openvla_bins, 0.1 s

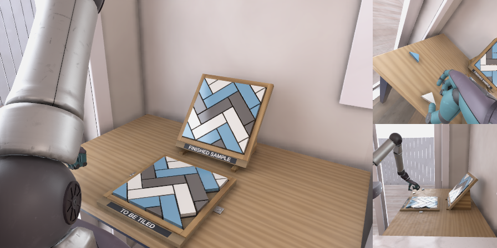R -344 151 843, 0 92 39, 41 -36 84, 29, tips 16 16 107, 16 78 107, 6 43 74, -10 40 66, -22 39 60. Base. Camera 501, 0 -92 -40

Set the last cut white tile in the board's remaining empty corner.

128 132 130 128 128 128 60 128 129 128 128 128 128 128 128 128 128 128 128 128 128 128 128 128 128
